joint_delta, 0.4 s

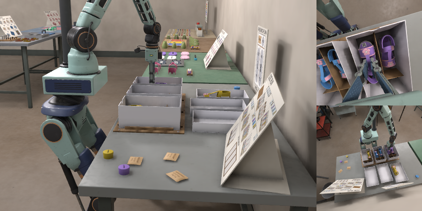R joints -35 26 11 124 -9 31 53, 307 277 91, -1 0 -100, 0 100 0, 10. Torso joints 376. Base. Camera 489 -1553 524, -8 95 -29, 100 8 0

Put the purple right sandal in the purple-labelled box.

R497542496503475457522511 B500500500
